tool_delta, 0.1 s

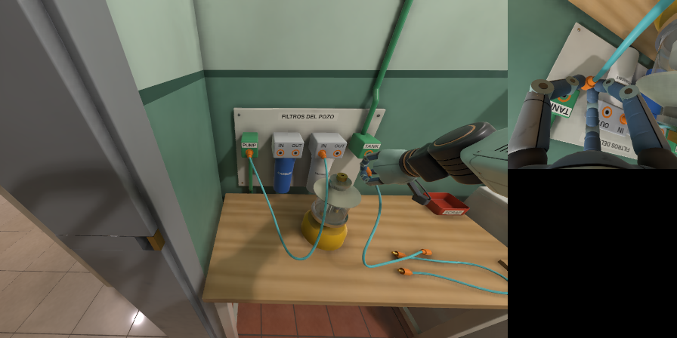R 346 299 421, 2 67 75, -100 0 2, 10, tips 0 -19 145, 5 8 146, -9 6 148. Base. Camera 523, 0 57 82, 100 0 0

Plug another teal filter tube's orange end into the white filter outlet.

R500500500500500500490t500511495i496490496m503490497 B500500500
